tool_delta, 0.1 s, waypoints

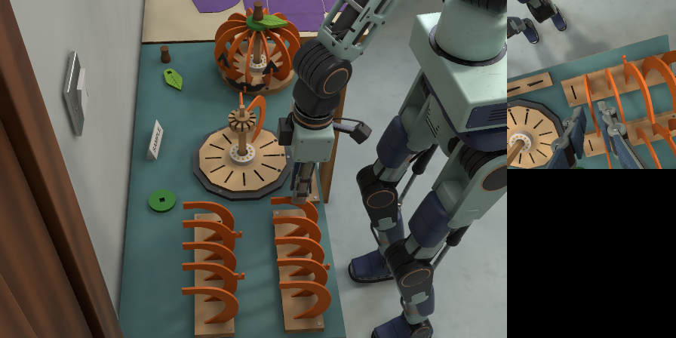R 88 879 703, -6 100 0, 6 0 -100, 20. Base. Camera 1848, 1 76 65, 100 -1 0

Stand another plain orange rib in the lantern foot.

R503499533501500499500 B500500500
